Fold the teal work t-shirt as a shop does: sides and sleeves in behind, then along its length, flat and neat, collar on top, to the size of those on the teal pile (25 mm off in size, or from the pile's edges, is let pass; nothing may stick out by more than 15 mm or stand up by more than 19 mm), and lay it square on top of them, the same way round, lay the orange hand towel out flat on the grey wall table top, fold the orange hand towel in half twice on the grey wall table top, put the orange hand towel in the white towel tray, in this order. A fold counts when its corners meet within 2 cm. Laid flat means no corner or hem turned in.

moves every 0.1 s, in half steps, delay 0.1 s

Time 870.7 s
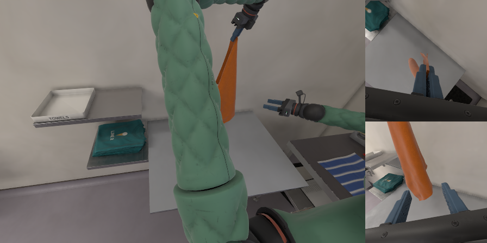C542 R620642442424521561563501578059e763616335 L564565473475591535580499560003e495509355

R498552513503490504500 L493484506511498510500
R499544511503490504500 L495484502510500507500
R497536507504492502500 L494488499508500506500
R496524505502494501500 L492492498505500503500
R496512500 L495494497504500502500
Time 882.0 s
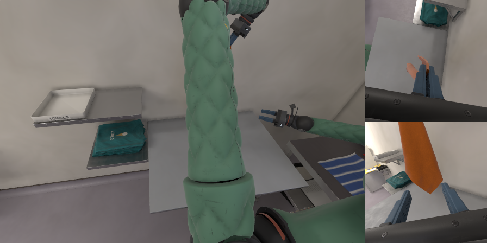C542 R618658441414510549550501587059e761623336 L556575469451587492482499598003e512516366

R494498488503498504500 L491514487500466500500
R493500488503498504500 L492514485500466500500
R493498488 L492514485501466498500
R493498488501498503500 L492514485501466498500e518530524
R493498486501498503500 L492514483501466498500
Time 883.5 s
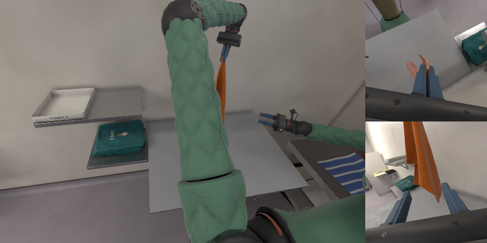C542 R614659434410501544544501590059e761628334 L553589460479589459411500546003e498528372

R492500489503498504500 L494510484501466498500e478542523
R492500489501498503500 L494510484501466498500e481538522
R492498489501498503500 L494510484498466499500
R492500489501498503500 L497512483498466499500e486532516
R494500488501498503500 L499510484500466500500e477538516
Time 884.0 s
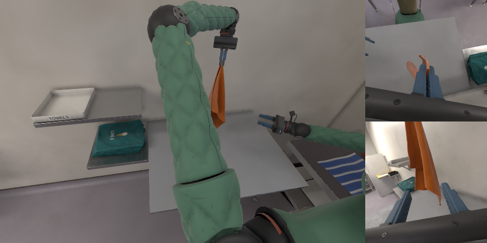C542 R613659432410498543543501590059e761630334 L552592456492588454402500517003e488532372

R494500488501498503500 L496510485501466498500e475536515
R492500489503498504500 L496510485501466498500e474536512
R491498491 L494508484500466500500e472540513
R492500489501500503500 L494510484500466500500e473536511
R494500490501498503500 L496508485499466497500e473534510
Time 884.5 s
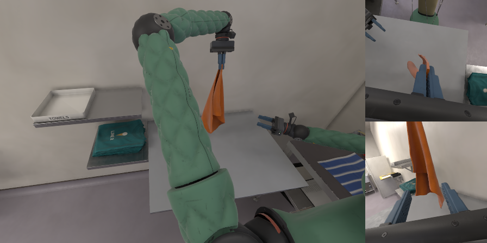C542 R611660430409495541541500591059e760632334 L552596453506589454401500486003e476537371

R494502490501498503500 L499508484499468497500e472538509
R493500492501498503500 L498508486500470500500e477532507
R494502490501498503500 L497506488500472500500e486518502
R494498493 L497502488500474500500e490512502
R494498493502500501500 L497502488501478498500e488522507
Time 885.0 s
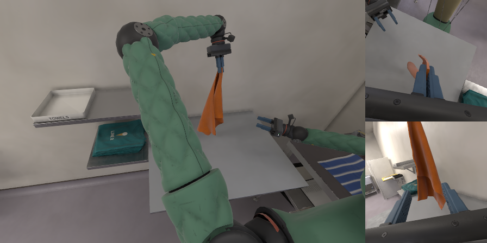C542 R610661428408493540540501592059e760633334 L551598450519588457408501460003e467540368

R494498493501500503500 L498502490501482498500e488532512
R494500495 L494502493500486500500e493532514
L496500494500490500500
L498500495500492500500
hold
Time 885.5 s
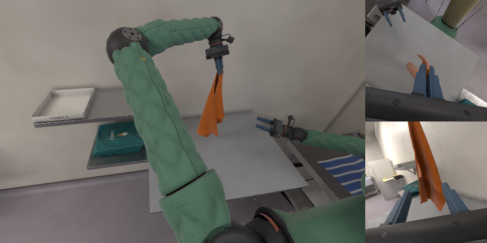C542 R609661428409492540540501592059e759634334 L551600449525588460415501448003e461543367

R498496495
hold
hold
hold
hold
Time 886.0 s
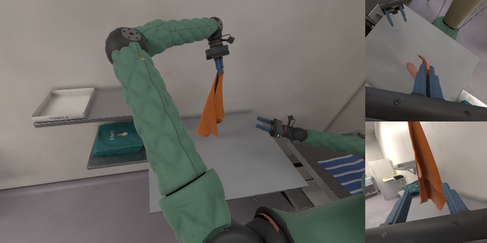C542 R610661428409492540540501592059e759634334 L552600449525588461415501447003e461543367

hold
hold
L498496495
hold
hold
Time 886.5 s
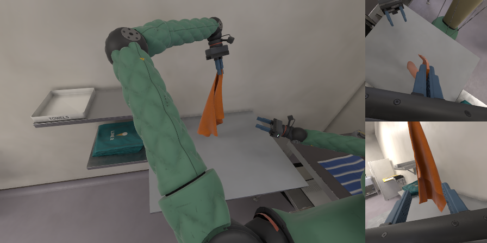C542 R609661428409492540540501592059e759634334 L552600449525588461415501447003e461543367

hold
hold
hold
hold
hold
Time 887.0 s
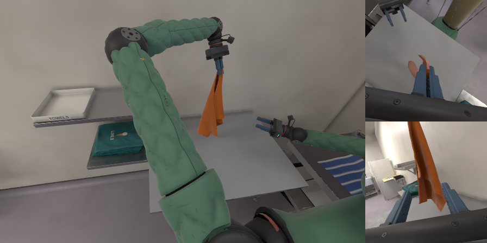C542 R609661428409492540540501592059e759634334 L551600449525588461415501447003e461543367

hold
hold
hold
hold
hold
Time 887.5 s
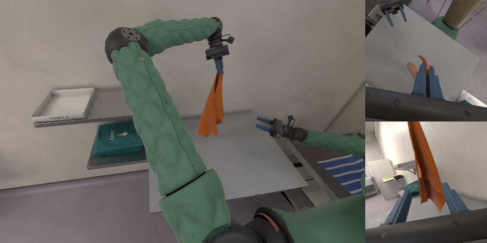C542 R609661428409492540540501592059e759634334 L552600449525588461415501447003e461543367

hold
hold
hold
hold
hold
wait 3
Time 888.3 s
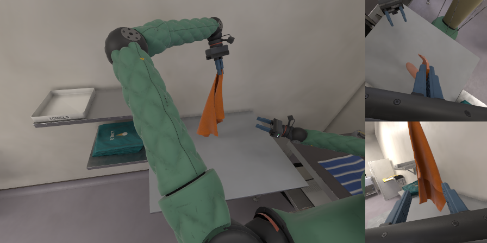C542 R609661428409492540540501592059e759634334 L551600449525588461415501447003e461543367

hold
hold
hold
hold
hold
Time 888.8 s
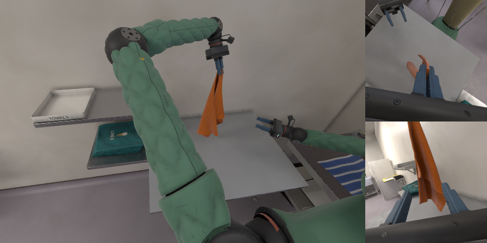C542 R609661428409492540540501592059e759634334 L551600449525588461415501447003e461543367

hold
hold
hold
hold
hold
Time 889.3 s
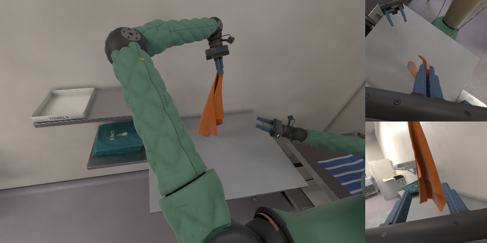C542 R609661428409492540540501592059e759634334 L551600449525588461415501447003e461543367

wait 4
R490498498500498500500
R482498500
R472498502501496498500
R466500502
R458498505501496498500
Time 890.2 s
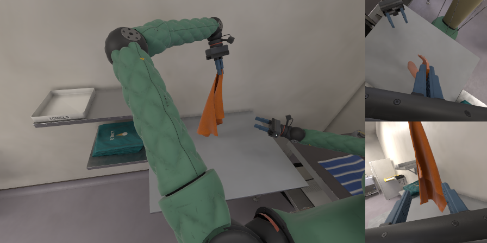C542 R606662428408492538538501593059e757636338 L551600449525588461415501447003e461543367

R449500505499494497500
R441498508499492497500
R432498508499492497497
R430498509499492497500
R431500510500492496500e449502566
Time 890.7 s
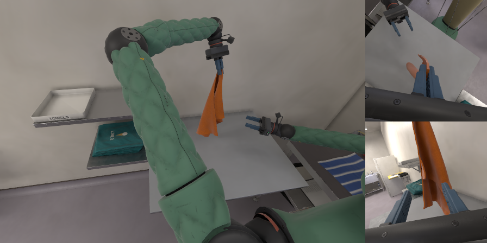C542 R591662431405494532532501595058e748638351 L551600449525588461415501447003e461543367

R429498511500492496500e446500567
R429498511499492497494e442494570
R430496511
R433496510499498497497
R439496511
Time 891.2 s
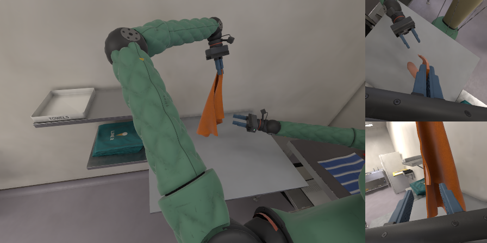C542 R573662435404496526526501597047e736639365 L551600449525588461415501447003e461543367

R446494512500500500497
R455496507
R462496506
R473494505
R479494503
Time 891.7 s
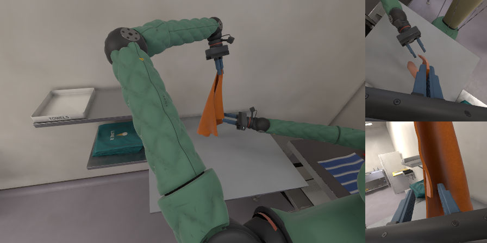C542 R561662438403496526526501597044e727643371 L551600449525588461415501447003e461543367

R489496499
R495498497
hold
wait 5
R497496496500500500460
R497496496500500500460
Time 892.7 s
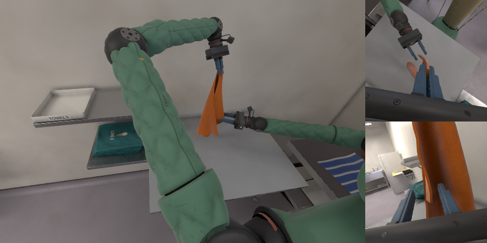C542 R560662439403496526526501597044e726644372 L551600449525588461415501447003e461543367

R497498496500500500460
R497498496500500500466
hold
hold
hold
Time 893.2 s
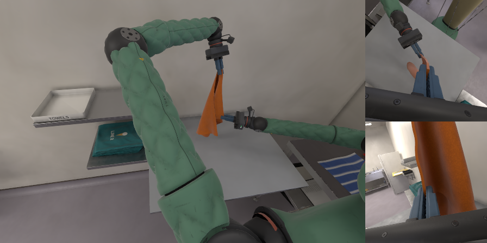C542 R560662439403496526526501597003e726644372 L551600449525588461415501447003e461543367

hold
hold
hold
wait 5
R502496496501502498500 L497496496500498500500
R508496497500504496500 L496498498500496500500
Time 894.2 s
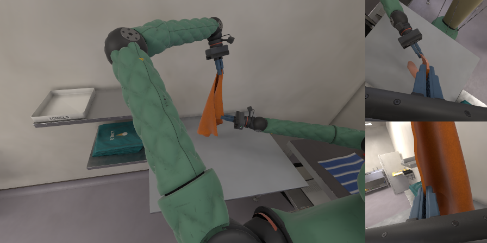C542 R560662439404497526526501596003e726644371 L551600449525588461415501447003e461543367

R514494498498508495500 L496498498500496500500
R519490498497510492500 L497498501500494500500
R525488499496512489500 L498498504500492500500
R530482501496514489500 L497498507501490498500
R538478505494518488500 L494500513501490498500
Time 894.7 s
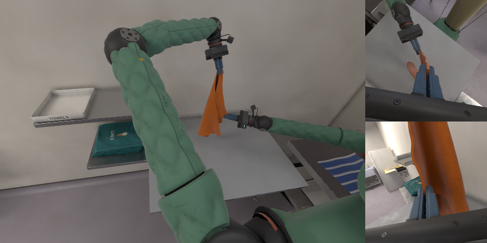C542 R566659439406505535535501594003e731647366 L551600450528588462418501442003e461543367

R546474506493520486500e522504477 L494502517500488500500e511532523
R544474505492516483500e522472491 L497504516500488500500e511538527
R539476505492512481500e522444504 L497504516500486500500e510538527
R533478505491510478500 L496504518499486497500
R533476505489508477500 L495506520499484497500
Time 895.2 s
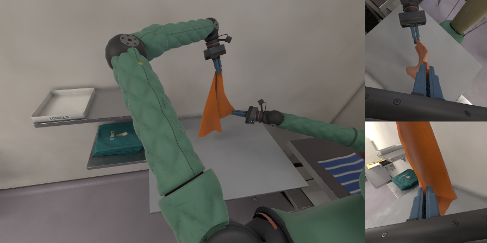C542 R578654442414522546547501588003e739640361 L551601456532588465426501433003e460548369

R532476502486506478500 L495506520499484497500
R534474503486504478500e511402519 L496506522499486497500
R534472503487504476500e507408519 L497510525499486497500e519538529
R537468506487506476500e504420515 L498512528499484497500e517552535
R537468506487506476500 L495514529499484497500
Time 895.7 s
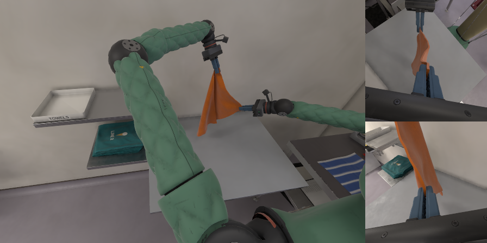C542 R588648443423544546552501585003e743618363 L551604463539587468435501424003e460554372

R534468507487504476500 L494510531499484497500
R535468505489502477500 L497510530499484497500
R534470507489498477500 L498508528499484497500
R532472511491494478500 L500510524499486497500
R528472515491490478500 L500508524499486497500e527538528
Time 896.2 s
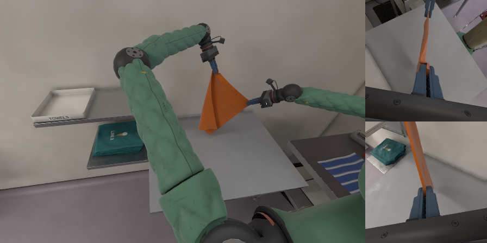C542 R597640446433563541552499586003e745606363 L550608471545585473446501416003e462559374

R526472524491488478500 L501510527499486497500e524550529
R526470530491486478500 L499512530499484497500e528548531
R528470535491486478500 L499514530499484497500e531536528
R529468538491488478500 L502512529501486498500e536526526
R529466542491488478500 L504510529501486498500
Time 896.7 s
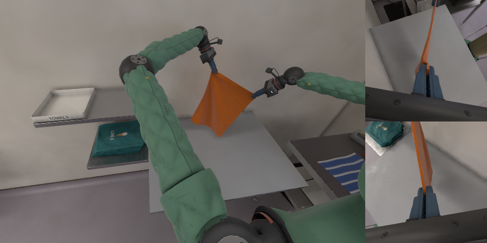C542 R605633455443577527541498591003e740598368 L551612480550584477458501409003e464565378

R528468544492488479500 L506508529501486498500
R528468549492488479500e454474542 L506510529499486497500
R526470548493490481500e451476543 L504512529501486498500
R525468550493490481500e449476542 L502512529501486498500
R524468547493490481500 L502512529501488498500
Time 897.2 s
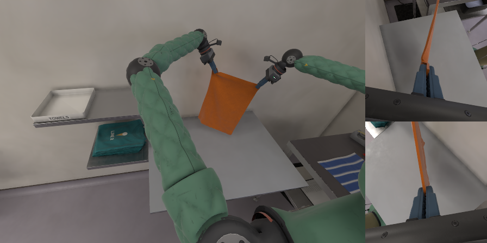C542 R612626469454588516531499595003e732591375 L554616488554582483469501405003e468569381

R524470542495490482500 L503510526500490500500
R520474538494492484500 L503506521500490500500
R519478531495494487500 L501506516500492500500e539540525
R515482525496496489500 L498506514500494500500e539544525
R512486517499496493500 L496504509500496500500e538536522
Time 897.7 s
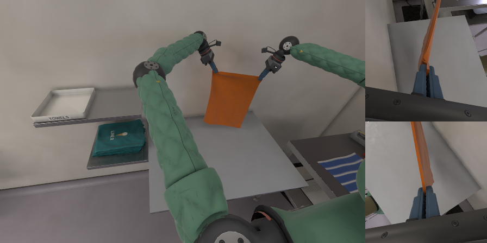C542 R617620479464593508524501597003e723585381 L556619494556581486476501403003e472574384

R508490511499498493500 L495500506502496501500
R506492505
hold
hold
hold
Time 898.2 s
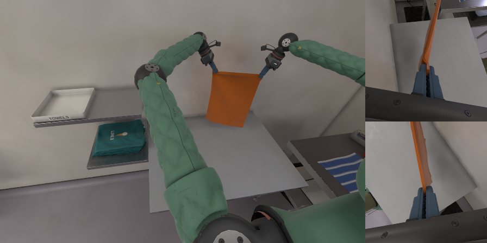C542 R618619481466594507523501597003e721584382 L556619496557581488477501403003e472575384

hold
hold
hold
hold
hold
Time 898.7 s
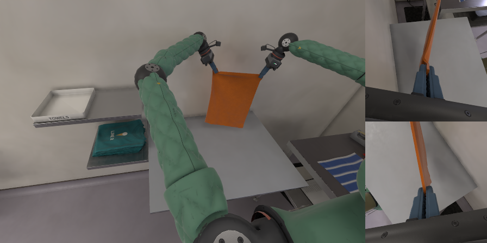C542 R618619481466594507523501597003e721584383 L556619496557581488477501403003e472575384

hold
hold
hold
hold
hold
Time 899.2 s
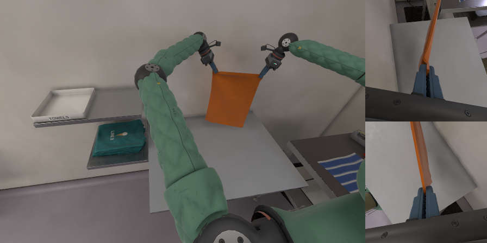C542 R618619481466594507523501597003e721584383 L556619496557581488477501403003e472575384

hold
hold
hold
hold
hold
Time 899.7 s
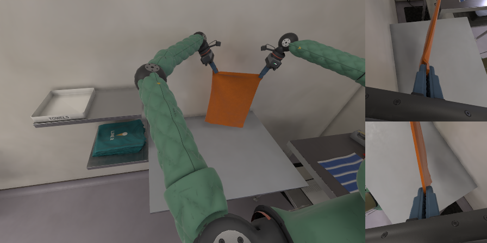C542 R618619481466594507523501597003e721584383 L556619496557581488477501403003e472575384

hold
hold
hold
hold
hold
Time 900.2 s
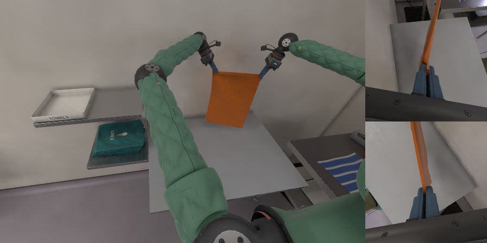C542 R618619481466594507523501597003e721584383 L556619496557581488477501403003e472575384

hold
hold
hold
hold
hold
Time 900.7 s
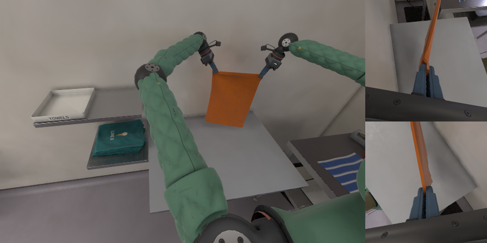C542 R618619481466594507523501597003e721584383 L556619496557581488477501403003e472575384

hold
hold
hold
hold
hold
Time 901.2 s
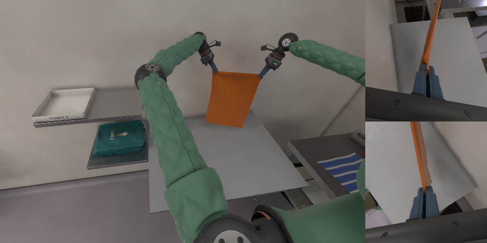C542 R618619481466594507523501597003e721584383 L556619496557581488477501403003e472575384

hold
hold
L492498498
R504496502503500499500 L494498504504500502500
R506496510505500498500 L495496511506500501500
R508498517509500495500 L495496520509498500500
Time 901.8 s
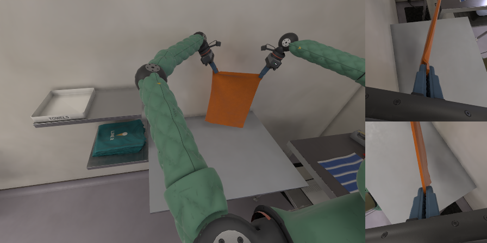C542 R618619482466594509523499597003e721584383 L557619497557581489477503403003e473575384

R509498524513500495500 L495498524512498499500
R509500528516500494500 L496500527516500499500
R510500527520502494500 L495498529521500499500
R509502524523502493500 L497500525526498497500
R508504515525500494500 L494506517526498497500
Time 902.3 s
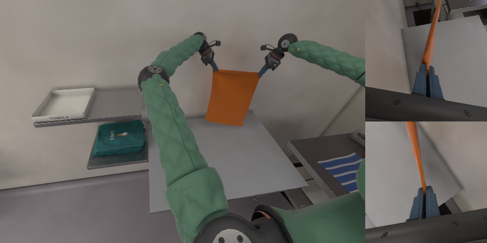C542 R620620490470593522522484596003e721584382 L558620504560580501478518404003e473577385

R501520494518500495500 L488522497519500498500e497524505
R499536475511502496500 L484538477
R496546463505502498500 L484544464504498500500
R494544457504500500500 L481544460504498502500
R493540455 L481540456504500502500
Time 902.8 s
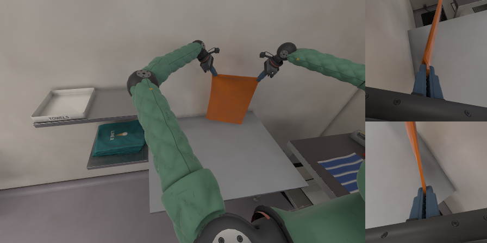C542 R619629485471591531522475594003e727588379 L557629500562578508479527406003e462581381

R491534449502500501500e510518494 L481536451e474520490
R490532447502500501500e510514494 L479532450502500501500
R491532445 L480530449
R492534447502500501500 L480534449504500502500
R491534449 L481534451
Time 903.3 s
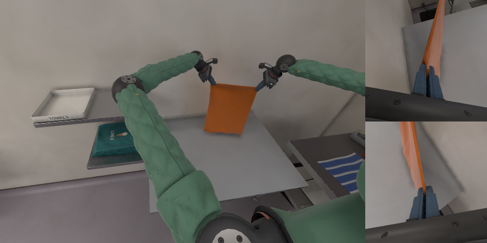C542 R616639472470590532521473594003e732591375 L554639487562578510479528407003e450583374

R492536452502502501500 L482538454
R492538452 L482540454e484518492
R492540452503500499500 L482542454
R492538452 L483538457502500501500
R492540452502500501500 L481540456
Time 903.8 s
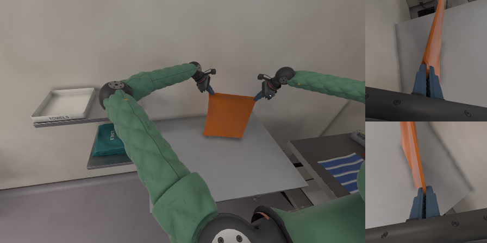C542 R614649461469589534522472594003e736596372 L552650476562578510479529407003e441586368

R492540452 L482540454
R492540452502500501500 L482540454504500502500
R492540452e503518499 L483540457e486518491
R492540452502500501500e503518499 L483540457
R492540452e499518502 L483540457
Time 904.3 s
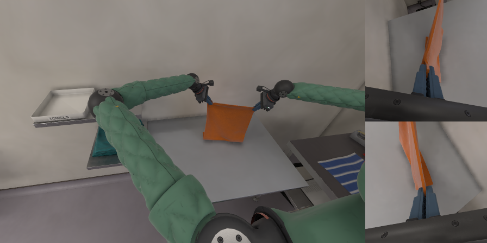C542 R611660450468588535522471593003e739600369 L549661465563577511479530407003e434589363

R492542452 L484542455
R491540454502500501500 L482544454
R490540451 L481542456502498501500
R490542451502500501500 L484542455
R492540452 L484540455
